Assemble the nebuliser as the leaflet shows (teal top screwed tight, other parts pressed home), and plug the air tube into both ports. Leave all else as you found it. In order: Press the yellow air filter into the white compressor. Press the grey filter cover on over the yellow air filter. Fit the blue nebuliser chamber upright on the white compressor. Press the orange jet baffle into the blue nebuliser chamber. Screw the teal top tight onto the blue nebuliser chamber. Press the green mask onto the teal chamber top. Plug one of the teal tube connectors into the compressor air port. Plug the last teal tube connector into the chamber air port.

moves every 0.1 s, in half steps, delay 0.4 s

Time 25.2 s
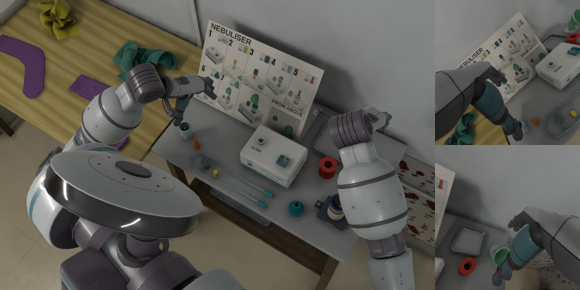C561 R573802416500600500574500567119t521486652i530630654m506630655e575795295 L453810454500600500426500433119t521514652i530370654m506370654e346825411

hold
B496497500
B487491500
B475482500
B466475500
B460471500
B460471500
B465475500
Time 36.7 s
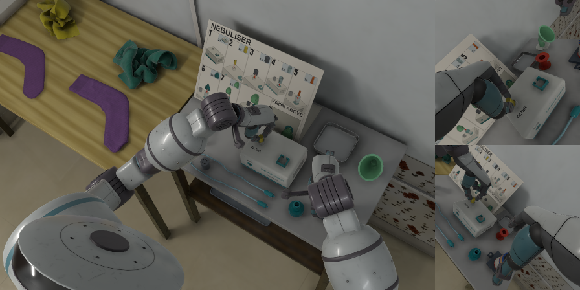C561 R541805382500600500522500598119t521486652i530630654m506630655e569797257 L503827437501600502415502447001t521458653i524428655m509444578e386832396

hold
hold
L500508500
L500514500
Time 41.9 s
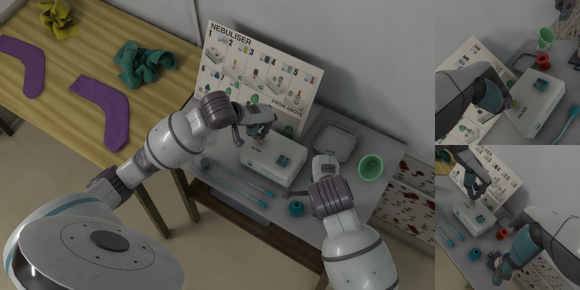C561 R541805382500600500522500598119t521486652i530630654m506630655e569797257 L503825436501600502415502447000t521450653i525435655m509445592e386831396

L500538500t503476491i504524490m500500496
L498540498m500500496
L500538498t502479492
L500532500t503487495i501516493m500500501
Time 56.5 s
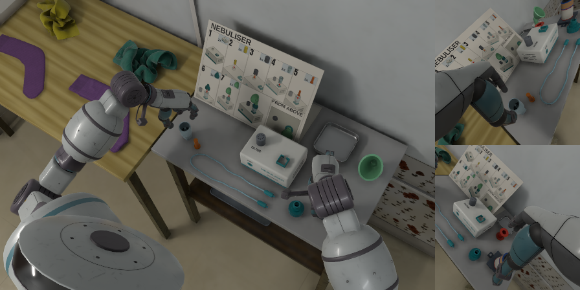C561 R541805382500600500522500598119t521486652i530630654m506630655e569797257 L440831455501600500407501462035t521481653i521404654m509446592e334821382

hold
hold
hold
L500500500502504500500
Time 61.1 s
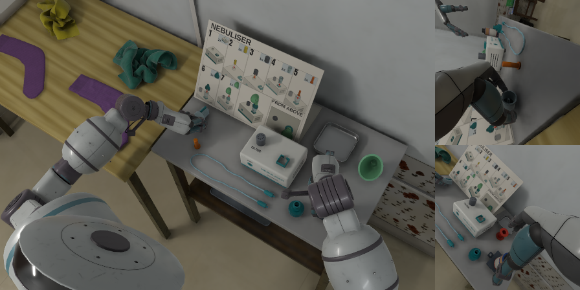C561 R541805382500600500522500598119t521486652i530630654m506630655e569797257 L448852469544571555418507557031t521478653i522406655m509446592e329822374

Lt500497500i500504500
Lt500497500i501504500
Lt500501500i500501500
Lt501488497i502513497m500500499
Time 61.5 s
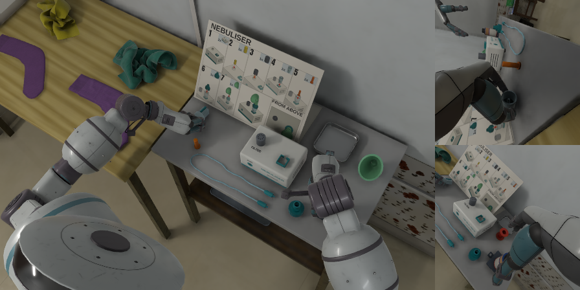C561 R541805382500600500522500598119t521486652i530630654m506630655e569797257 L448852469544571555418507557024t522473653i522412655m509446592e329822374

Lt502474493i504525492m500500496
Lt504464488i506534487
L500498500t503465489m500500496
L500486500t503465489i505534488m500500496
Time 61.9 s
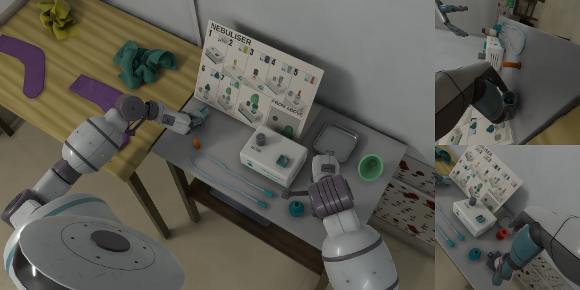C561 R541805382500600500522500598119t521486652i530630654m506630655e569797257 L448852469544571555418507557021t522472653i523414655m509446592e329822374

L500468498m500500496
L505446486496500504500t504465488m500500496
L510430471489500509500e486470529
L518422447483500517500m500500496e485458545
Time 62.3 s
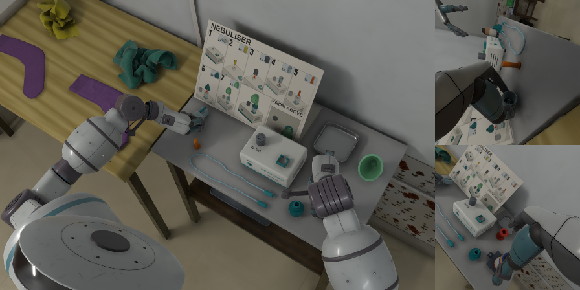C561 R541805382500600500522500598119t521486652i530630654m506630655e569797257 L448852469544571555418507557018t522469652i525416654m509446588e329822374

L524424428476498524500e487448559
L528428418472498526500
L534430418470500526500t505465488m500499498
L544442419470500526500
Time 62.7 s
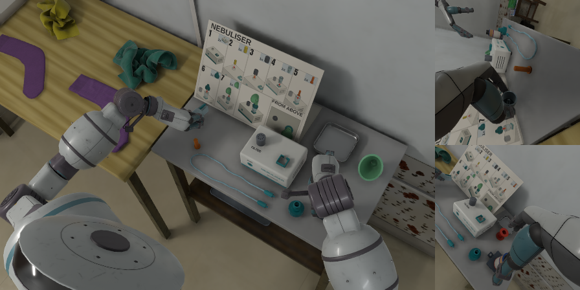C561 R541805382500600500522500598119t521486652i530630654m506630655e569797257 L449842466542574553418506557017t521469653i523416654m509446583e326818378

L554452426470500526500
L561468436472500524500e551442594
L562482449476500520500e560450585
L562492455479500518500
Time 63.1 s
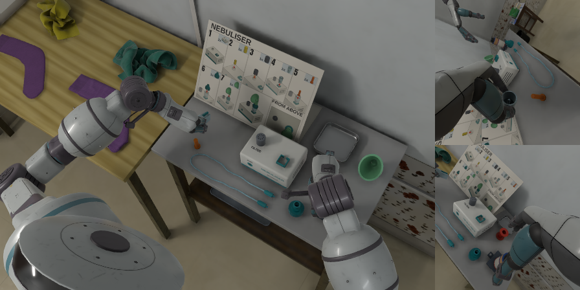C561 R541805382500600500522500598119t521486652i530630654m506630655e569797257 L453828449527588539416501555018t521469653i523416655m509445580e325807391

L566496455477500516500
L574496456477500516500
L581498458476500520500
L591496461476500522500e644540529
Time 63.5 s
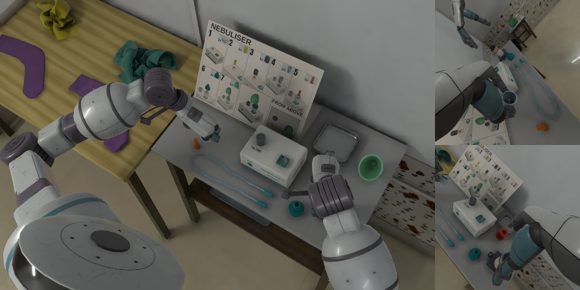C561 R541805382500600500522500598119t521486652i530630654m506630655e569797257 L464821435509597522416496554018t522469653i523416655m509445579e335795410

L603492468474500524500e659536524
L610490476472500526500e667522519
L616486485472500526500e669508515
L617486491474500526500e666494509
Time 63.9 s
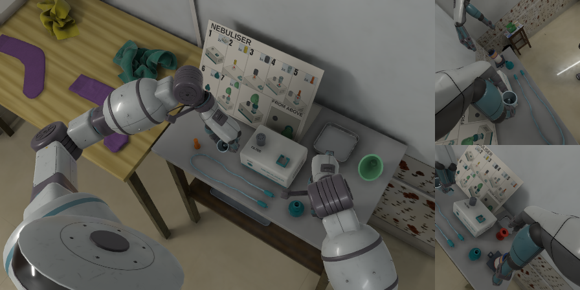C561 R541805382500600500522500598119t521486652i530630654m506630655e569797257 L477821425496600507416493554018t522469653i523416655m509445579e356800419

L613490495474500526500e647470515
L603490496478498522500e623454515
L578500498483498517500e589458513
L544512497491498509500e544474507
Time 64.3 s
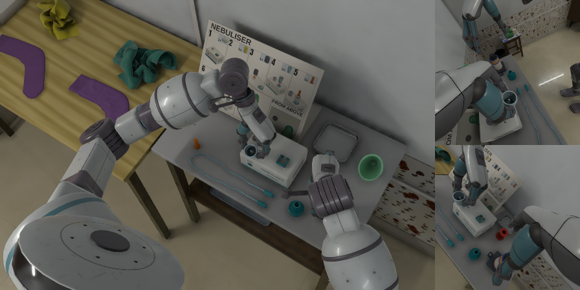C561 R541804382500600500522500598119t521486652i530630654m506630655e569797257 L499818420477597487418488556018t522469653i523416655m509445579e391805423

L514520501e508488507
L498514502500500498500e492498503
hold
hold
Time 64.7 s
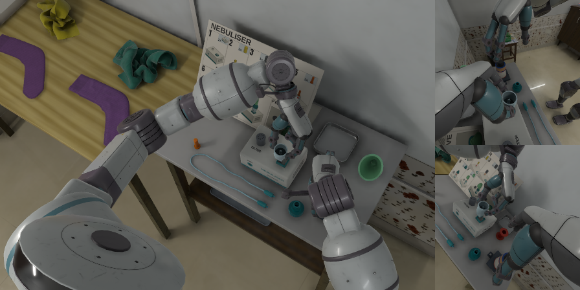C561 R541805382500600500522500598119t521486652i530630654m506630655e569797257 L520816418461588471420484558018t522469653i523416655m509445579e418798426

hold
hold
L500502498502502502500
L498504498504504502500
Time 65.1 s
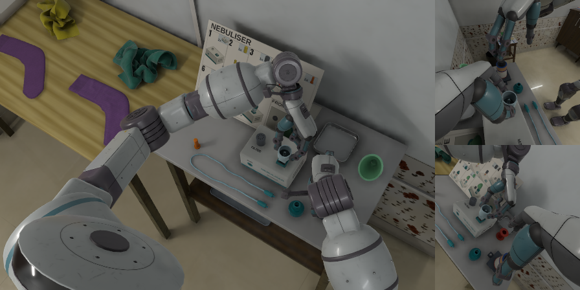C561 R541805382500600500522500598119t521486652i530630654m506630655e569797257 L521819418460587470420483558018t522469653i523416655m509445579e419796427

L498506498504504502500
L498506498504502502500
L498506498502502502500
L500504496
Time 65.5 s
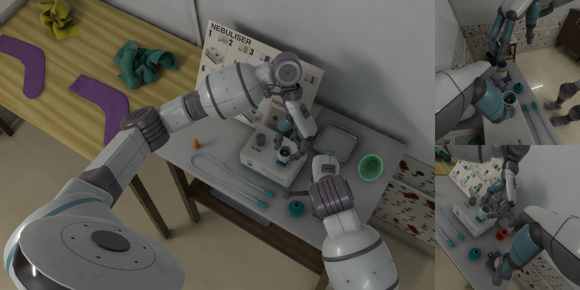C561 R541805382500600500522500598119t521486652i530630654m506630655e569797257 L521819418460587471420483558018t522469653i523416655m509445579e419796427

L500502496
L500504494
L500504494
L500506496
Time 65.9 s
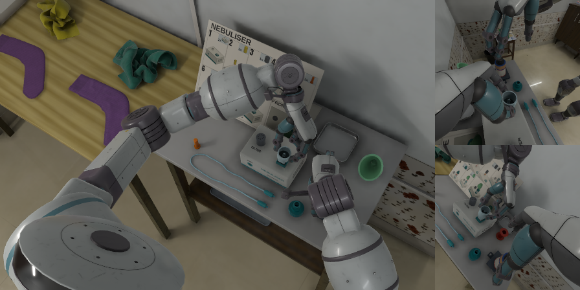C561 R541805382500600500522500598119t521486652i530630654m506630655e569797257 L521820418458587474422480559018t522469653i523416655m509445579e419796427

L498506502494500498500
L497504508488500497500
L497506514480500496500
L499508518476500494500
